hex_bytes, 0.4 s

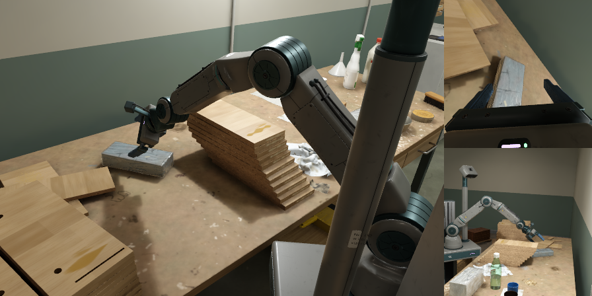R -241 537 975, -58 64 50, 4 -59 81, 110. Camera 655, 2 50 86, 100 -4 0

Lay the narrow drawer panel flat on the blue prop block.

8A27AA79C5D58F955C000
